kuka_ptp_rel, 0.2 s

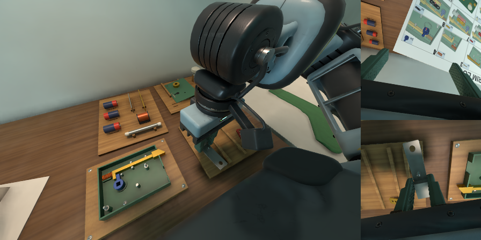R joints 139 44 -77 136 -67 98 -93, 340 -158 88, -1 0 -100, -15 99 0, 24. L joints 170 60 -75 114 -67 114 -120, 397 300 317, 41 0 -91, 0 100 0, 110. Torso joints 260. Base. Head -27 48. Camera 228 -36 339, 60 -31 -74, -45 -89 0

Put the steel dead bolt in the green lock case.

R: PTP_REL {A1 1.92, A2 -3.83, A3 -2.37, A4 -1.14, A5 -0.47, A6 -2.07, A7 18.15}
R: GRIP(0.5)
L: PTP_REL {A1 -0.12, A2 0.06, A3 -0.04, A4 0.21, A5 -0.02, A6 -0.12, A7 0.10}
SET_torso({t1 1.2})
